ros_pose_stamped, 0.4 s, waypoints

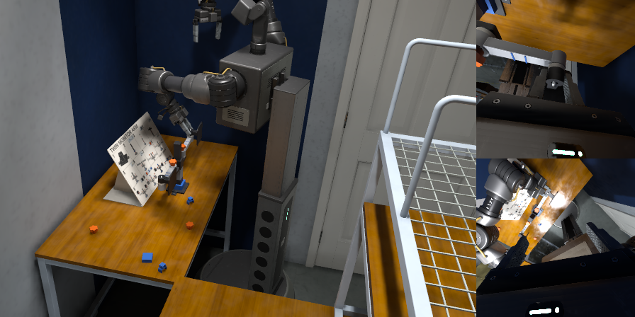R 330 -81 1481, 0 0 -100, -40 -92 0, 110. L 401 -65 1008, -54 -20 -82, 27 -96 5, 31. Base. Camera -619 1626 2013, 35 -79 -50, -89 -44 7
right_pose: {position: {x: 0.3299, y: -0.0808, z: 1.4811}, orientation: {x: -0.979, y: 0.206, z: 0.000, w: 0.002}}
right_gripper: {position: 0.1100}
left_pose: {position: {x: 0.4007, y: -0.0648, z: 1.0084}, orientation: {x: 0.946, y: 0.125, z: -0.292, w: 0.065}}
left_gripper: {position: 0.0313}
base: {forward: 0.0000, left: 0.0000, turn_left: 0.000}

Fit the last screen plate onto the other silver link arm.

right_pose: {position: {x: 0.3298, y: -0.0806, z: 1.4811}, orientation: {x: -0.979, y: 0.206, z: 0.000, w: 0.002}}
left_pose: {position: {x: 0.4018, y: -0.0707, z: 0.9977}, orientation: {x: 0.949, y: 0.132, z: -0.283, w: 0.042}}
left_gripper: {position: 0.0000}
base: {forward: -0.0001, left: 0.0000, turn_left: 0.000}
